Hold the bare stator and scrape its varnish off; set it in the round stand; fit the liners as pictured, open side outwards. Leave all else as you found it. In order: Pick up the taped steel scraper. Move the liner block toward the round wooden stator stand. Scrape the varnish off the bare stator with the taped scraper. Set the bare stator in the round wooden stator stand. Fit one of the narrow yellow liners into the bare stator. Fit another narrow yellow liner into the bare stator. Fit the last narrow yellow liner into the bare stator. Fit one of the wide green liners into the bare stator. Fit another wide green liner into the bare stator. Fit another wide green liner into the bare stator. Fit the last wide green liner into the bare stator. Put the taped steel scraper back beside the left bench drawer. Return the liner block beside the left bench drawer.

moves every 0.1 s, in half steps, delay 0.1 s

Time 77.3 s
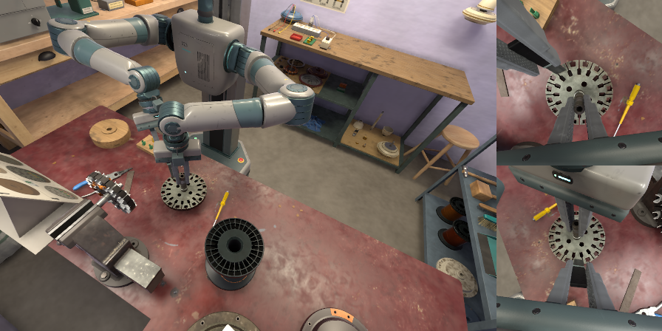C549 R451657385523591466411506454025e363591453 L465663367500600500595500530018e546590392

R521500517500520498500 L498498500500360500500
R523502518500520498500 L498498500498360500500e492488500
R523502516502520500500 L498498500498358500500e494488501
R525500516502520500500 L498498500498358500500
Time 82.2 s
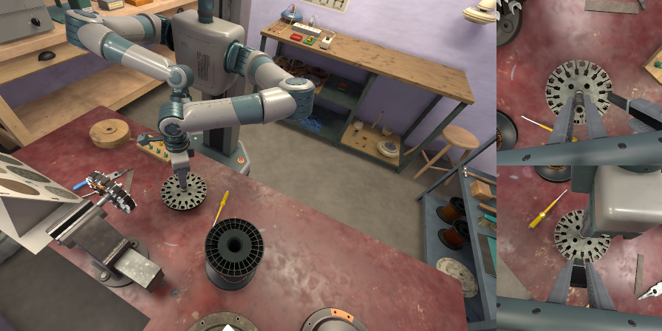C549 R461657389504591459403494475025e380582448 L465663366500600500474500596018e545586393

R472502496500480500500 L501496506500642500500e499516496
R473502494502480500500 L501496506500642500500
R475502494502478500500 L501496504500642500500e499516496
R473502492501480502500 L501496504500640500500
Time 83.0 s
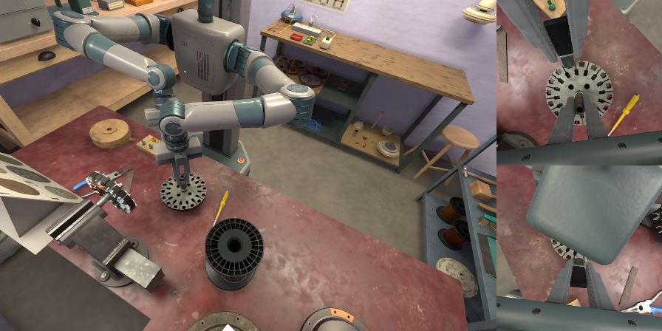C549 R453657387513591461411493454025e369585451 L465663367500600500595500530018e547590392

R476500486500480500500 L503496503500640498500
R477500484500480502500 L503498503500640498500e499510498
R481500485500482502500 L503498503500630500500
R483500486500484502500 L502498500500616500500
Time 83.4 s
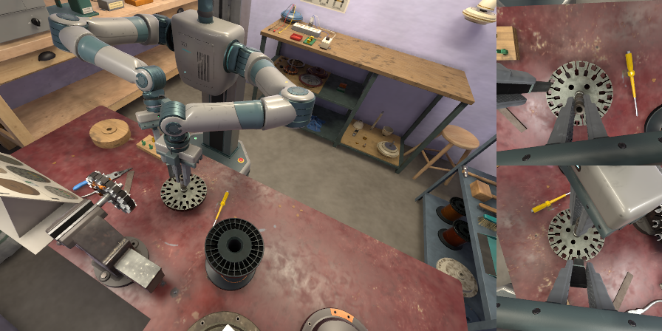C549 R450657384518591463417494444025e365588453 L466663367500600500590500456018e547592392

R488500489500486502500 L502498500500590500500
R489500493 L502498500500564500500
L501498502500538500500e495506497
hold
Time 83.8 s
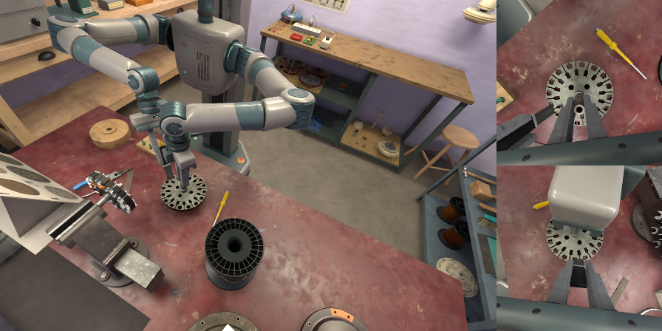C549 R448657382521591464422493438025e363590453 L466663367500600500554500416018e547593392

hold
hold
hold
R504498491500500492500 L498498501
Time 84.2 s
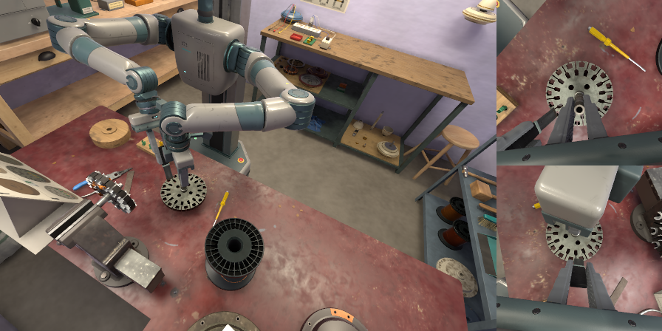C549 R447657382521591464422493437025e363590453 L466663367500600499547499412018e547594391

R511496480498500481500 L496498499
R517498471498500473500
R521500472497500470500
R515502481497500477500
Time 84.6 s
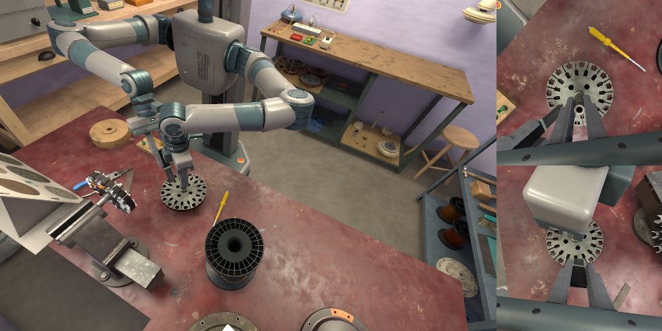C549 R449657379529589464422500437025e361593453 L466663366501600501547500412018e547594391

R510504492 L498498501498498501500
R504504499499502494500 L498498501500490502500
R503502505500504498500 L498498501500476502500e496500499
R504502509500508500500 L497498503500448500500
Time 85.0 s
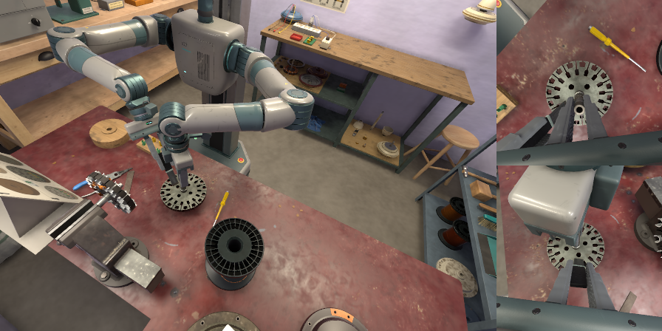C549 R451657377536586463422506438025e359598453 L465663366500600500549500413018e547593391

R506500512500510500500 L497498503500422500500e496492501
R507500514500514500500 L499498504500396500500
R509500516502518500500 L499498504498378500500
R510500517502520500500e513482497 L499498504500368500500e492490498
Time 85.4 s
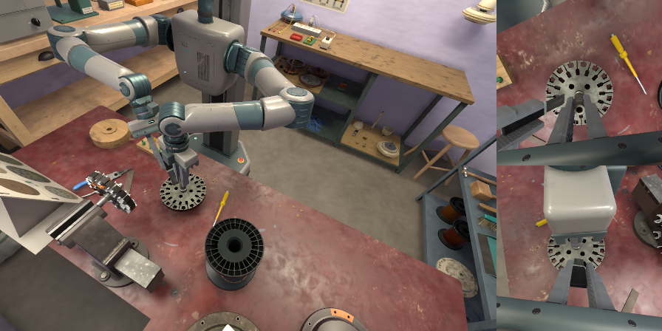C549 R452657378534586461419506442025e359597454 L465663367500600500580500441018e546592391

R512500517502520500500 L500496502500362500500
R513500515500520500500 L498496501500360500500e494486501
R513500515500520498500 L496496499500360500500
R513500515500520498500 L496496501500360500500e490488500
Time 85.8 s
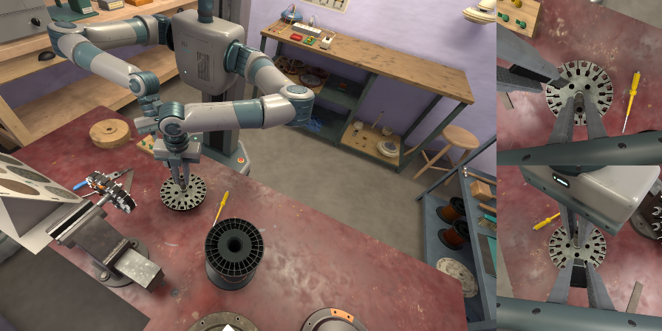C549 R454658380529586457413506452025e361594453 L465663367500600500599500511018e546591392

R515500516502520500500 L496496501500360500500
R515500514502520500500 L496496501500360500500e490488500
R517500514502520500500 L498496500500360500500
R515500514502522500500 L499496498498360500500e492488500
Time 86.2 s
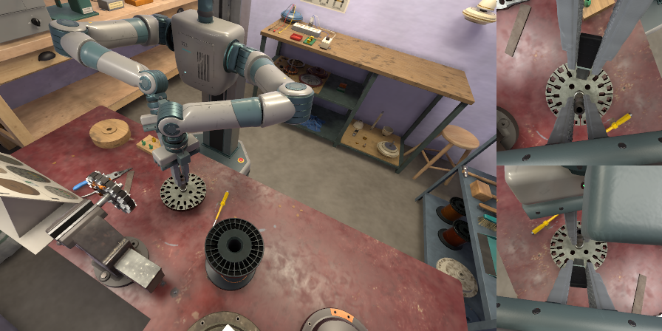C549 R456658382524586454408506462025e364592452 L464663367500600500564500577018e545589392

R518500512500520498500 L500496498498360500500e490488500
R518500510502520500500 L500496498500360500500e493482503
R516500510502520500500 L500496498500360500500
R518500510502520500500 L500496498500360500500
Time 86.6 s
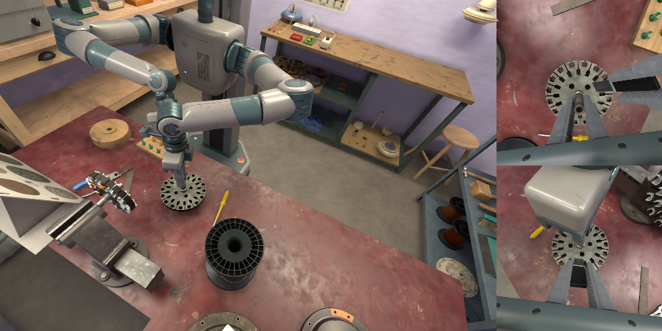C549 R458658383519586452404506473025e368590451 L464663366500600500494500600018e545587392

R518500510500520498500 L502496500500360500500e491484502
R519500508500520498500 L500496502500360500500
R519500508502520499500 L501496502500360500500
R519500506502522500500 L501496502500360500500e493484503
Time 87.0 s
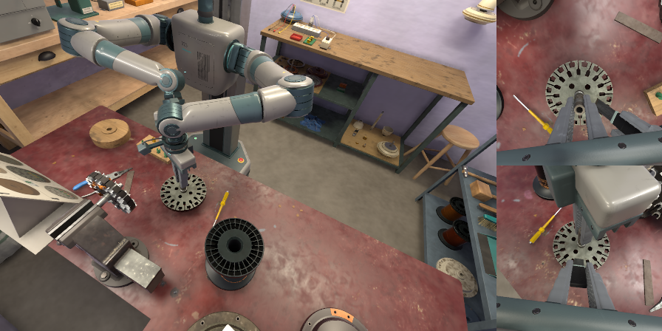C549 R461658385514585450402506483025e373589449 L465663366500600500426500568018e544584393

R519500506502522500500 L501496502500360500500
R521502505500520500500 L501496502498360500500
R519502505500520500500 L501496502498360500500e491484502
R520502503500520498500 L500496502498360500500
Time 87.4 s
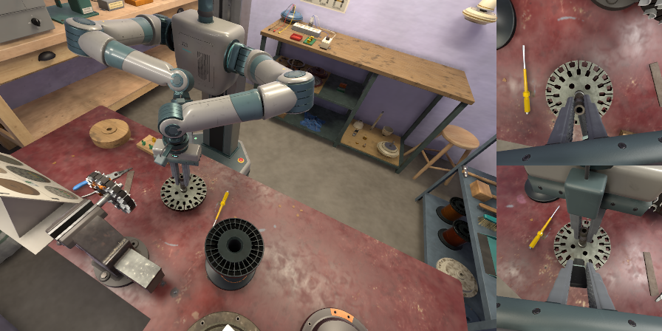C549 R464658385507586449400506495025e379587447 L465663366500600500400500498018e544581393

R518500502500520498500 L500496502500358500500e491480504
R520500501500520498500 L500496502500358500500
R518500500500520498500 L501496502500360500500
R519500498502518499500 L500496502500370500500e491482504
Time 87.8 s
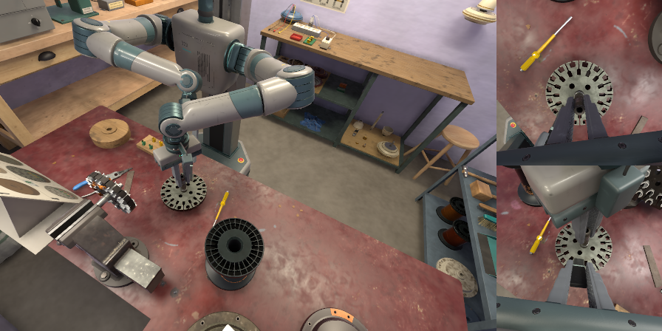C549 R467658385502585448400506506025e386587446 L465663366500600500430500429018e543578394

R517500498502516499500 L501496502498384500500
R515500499502512499500 L499496504498410500500
R508500500500510498500 L499496504500436500500
L499496504500464500500
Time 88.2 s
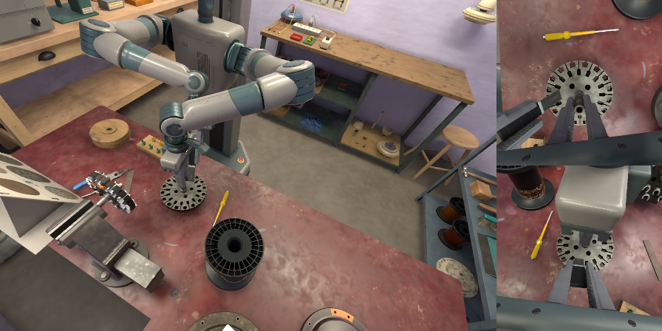C549 R470658385497586449401506515025e391586445 L466663366500600500483500402018e543575395

hold
hold
hold
hold
R504488511
